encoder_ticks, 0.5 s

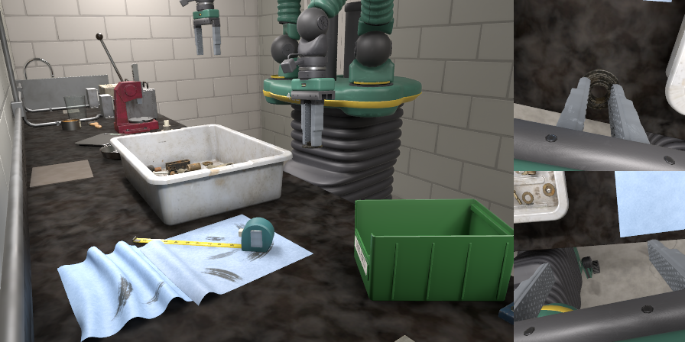R joints 29 -10 -5 115 -1 75 -34, 299 -363 393, 0 0 -100, 0 -100 0, 110. L joints 44 26 33 116 -27 40 -4, 449 321 194, 6 7 -100, -18 -98 -8, 24. Torso joints 751. Base. Camera 1120 968 420, -58 -75 -31, -78 62 -3
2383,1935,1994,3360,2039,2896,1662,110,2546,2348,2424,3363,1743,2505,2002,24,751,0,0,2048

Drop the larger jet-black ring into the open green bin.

2383,1935,1994,3361,2038,2895,1663,110,2682,2439,2402,3213,1731,2548,1814,0,752,0,0,2048
